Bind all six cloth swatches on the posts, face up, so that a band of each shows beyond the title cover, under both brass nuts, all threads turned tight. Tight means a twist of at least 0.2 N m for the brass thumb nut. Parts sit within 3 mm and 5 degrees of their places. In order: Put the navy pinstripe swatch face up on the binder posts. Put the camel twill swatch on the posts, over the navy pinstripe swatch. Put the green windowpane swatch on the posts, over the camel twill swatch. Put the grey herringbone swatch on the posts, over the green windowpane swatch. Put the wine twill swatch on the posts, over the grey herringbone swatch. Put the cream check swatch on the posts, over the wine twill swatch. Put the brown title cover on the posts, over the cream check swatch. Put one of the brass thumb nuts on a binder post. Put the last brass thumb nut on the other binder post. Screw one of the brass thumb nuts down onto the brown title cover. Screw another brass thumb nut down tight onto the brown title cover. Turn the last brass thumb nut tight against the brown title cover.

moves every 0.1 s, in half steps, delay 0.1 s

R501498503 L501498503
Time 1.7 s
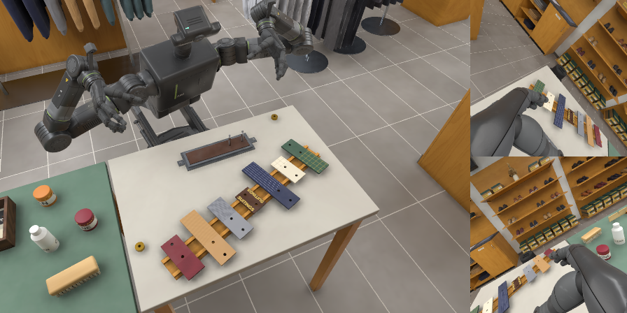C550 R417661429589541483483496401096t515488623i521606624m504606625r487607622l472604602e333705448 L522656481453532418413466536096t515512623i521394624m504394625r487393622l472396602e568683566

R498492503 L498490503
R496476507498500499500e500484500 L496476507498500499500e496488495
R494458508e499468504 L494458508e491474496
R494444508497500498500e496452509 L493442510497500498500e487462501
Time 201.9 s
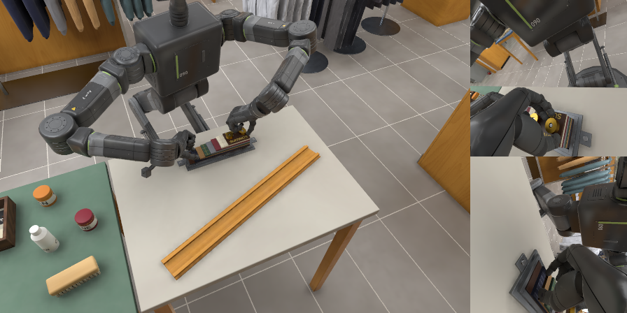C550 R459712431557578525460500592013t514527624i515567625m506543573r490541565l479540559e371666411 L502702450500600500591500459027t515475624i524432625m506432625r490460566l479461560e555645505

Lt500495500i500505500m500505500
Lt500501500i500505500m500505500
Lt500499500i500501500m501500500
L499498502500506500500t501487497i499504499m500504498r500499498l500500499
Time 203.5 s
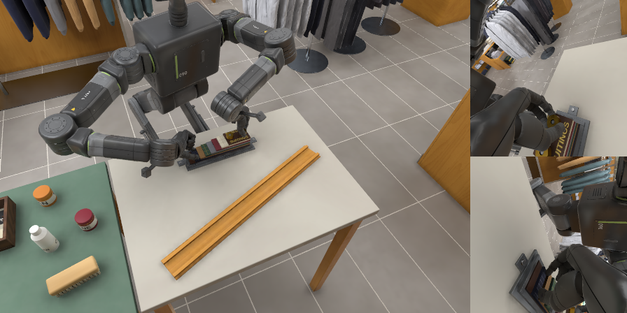C550 R459712431557578525460500592013t514527624i515567625m506543573r490541565l479540559e371666411 L501702450500600501468501405011t531466623i524434626m505447622r490459557l478459551e534642487

Lt480487495i499511497m502493502
Lt493494499i500506499m501497501
Lt500500499i500501500m499500500r501501501l500501501
Lt500501500i500499500m500499500
Lt499501500i500498500m500497500
L508496501t498502500i500497500m500496500
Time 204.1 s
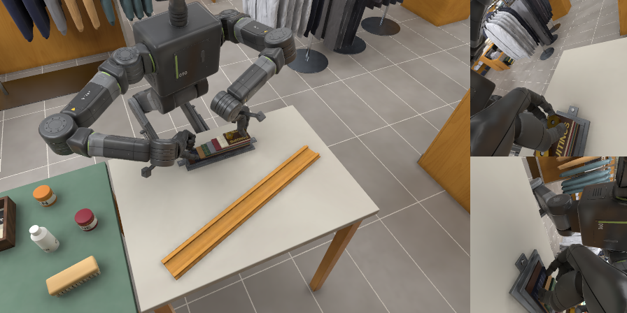C550 R459712432557578525460500592013t514527624i515567625m506543573r490541565l479540559e371666411 L501702450500600501467501405013t533468623i524433626m504447622r491460558l478460552e534642487

Lt498503500i500496500m500495501
Lt493510501i500491500m500485502r500500502l501500502
Lt488511501i500494499m502481502r499499504l501501504
Lt487507501i500499499m503482501r499500504l500501503
Lt490502501i500503500m502494502r500501503
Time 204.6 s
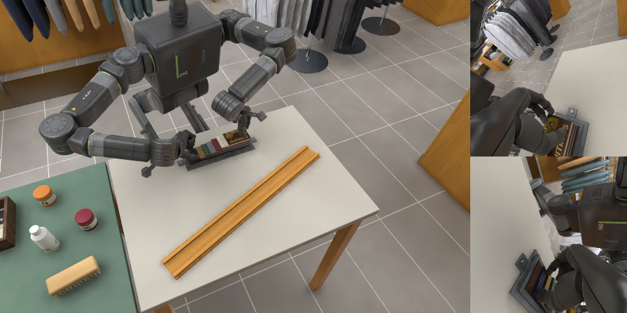C550 R460712431557578525460500592013t514527624i515567625m506543573r490541565l479540559e371666411 L503702450500600501467501406035t523478624i524425625m505430624r490460561l479461555e534642487

L499494502499498502500m501501501r500501503l500500502
L499488502499496502500r500500502
L501478503500492500500t499499500r500500502e497482503
L499470502500486500500r500500502l500500502e492470503
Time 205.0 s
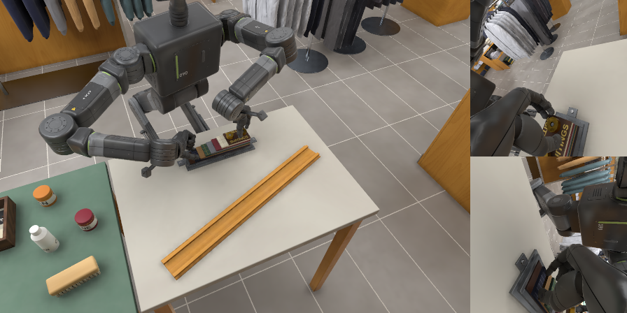C550 R460712431557578525460500592013t514527624i515567625m506543573r490541565l479540559e371666411 L502701450499600501469500405035t516478625i524429626m507428625r490460564l478461557e534641488

L494470498498462499500t499500500r500500502e498484504
L483480493498428499500r500499501e510516502
L475492492500400500500l501500501e519524506
L472496490502386501500e530516517
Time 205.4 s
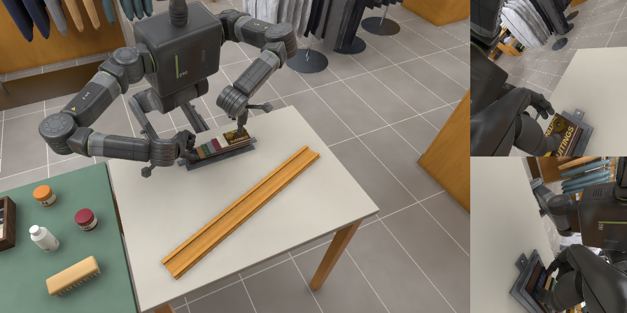C550 R459712432557578525460500592013t514527624i515567625m506543573r490541565l479540559e371666411 L501696449500600500494500400034t515478625i524429626m507428625r490460566l478461559e535639488

L470496490500384500500e539504527
L468498489500384500500e550510536
L470498490499396502500e553516539
L475498492499418502500e544512535
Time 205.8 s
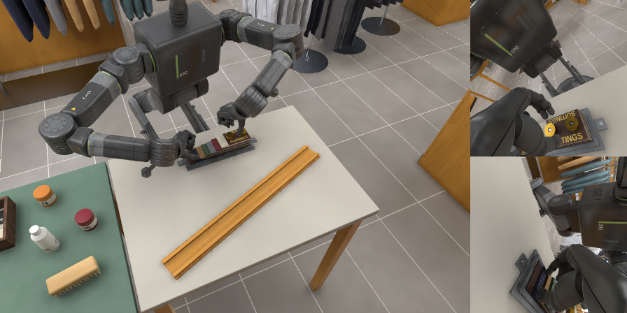C550 R460712431557578525460500592013t514527624i515567625m506543573r490541565l479540559e371666411 L494696446501600501575500433034t515478625i524429626m507428625r490460566l479461559e545643495

L484498496499446502500e530504527
Le514498514
hold
L501500503500500500500
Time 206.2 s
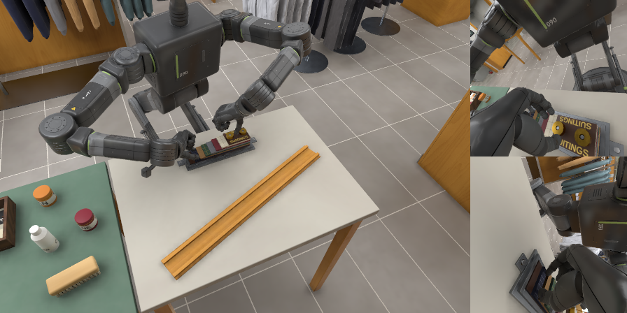C550 R459712432557578525460500592013t514527624i515567625m506543573r490541565l479540559e371666411 L491696445500600501592501461034t515478625i524429626m507428625r490460566l479461559e548643498

hold
hold
L501512503t500499500i500501500m500501500
L504526502
L504530502
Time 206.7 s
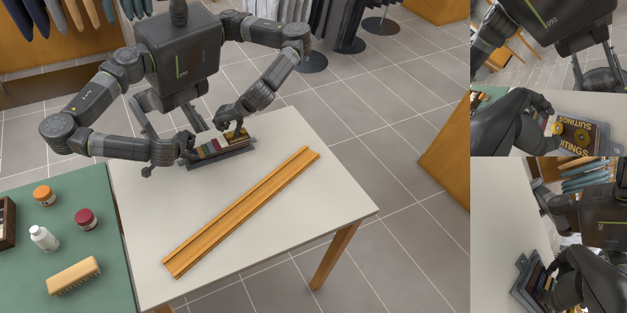C550 R459712431557578525460500592013t514527624i515567625m506543573r490541565l479540559e371666411 L491698445500600501592501461034t515478625i524429626m507429625r490460566l479461559e549645498

L501524503
L499514502
L501506503
hold
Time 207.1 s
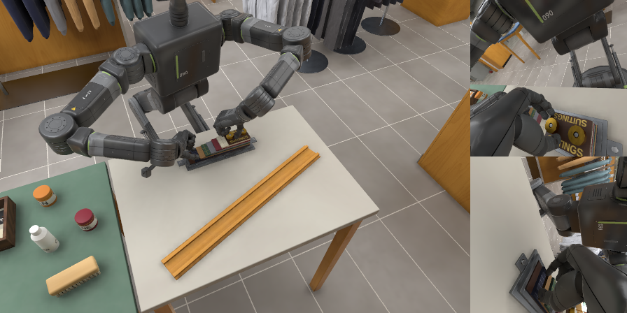C550 R460712431557578525460500592013t514527624i515567625m506543573r490541565l479540559e371666411 L492702445500600501592501461033t515477625i524430626m507429625r490460566l479461559e549647498

hold
L499498502
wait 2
L500498500
hold
L499498502
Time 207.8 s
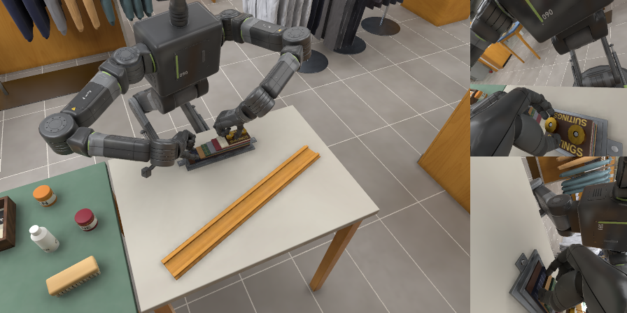C550 R460712431557578525460500592013t514527624i515567625m506543573r490541565l479540559e371666411 L491702445500600501592501460033t515477625i524430626m507429625r490460566l479461559e549647498

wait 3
L499498502t500494500i500506500m500506500
Lm500510500
Li500506500m500505500
Lt499500500i500506500m500505500
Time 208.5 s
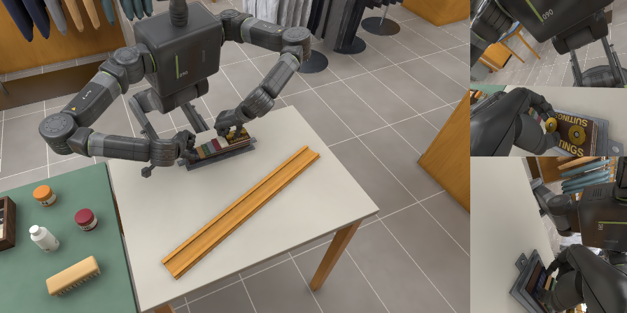C550 R460712431557578525460500592013t514527624i515567625m506543573r490541565l479540559e371666411 L491702445500600501592501461022t515473625i524435626m507436626r490460566l479461559e549647498

Lt500491498i499504499m499503499
L499498502498506499500t501479494i499509497m499509496r500500497l500500498
L501498503498538499500t503469488i498513495m499513494e475502477
L499498502500574500500i498513495m499513494l501500497e446504452
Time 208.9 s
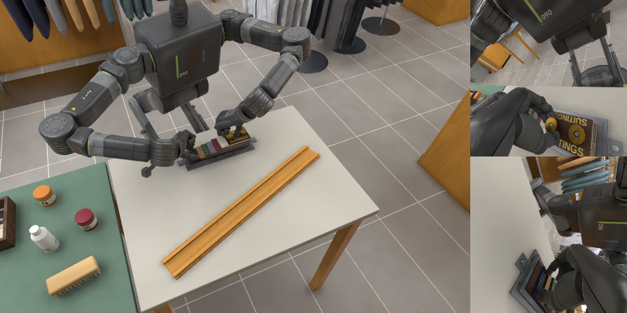C550 R460712432557578525460500592013t514527624i515567625m506543573r490541565l479540559e371666411 L492702445500600500588500452018t516470624i524438625m506437625r490460564l479461558e547647496

L497498503500596500500t502471489i498514495m500514494r500500497
L498498504500600500500t499472489i498515495l501500498
L500496504500602500500t496472489m500511495r500500497l500500498
L500496504500602500500t493474490i498514495m500509496r500500497l500500498
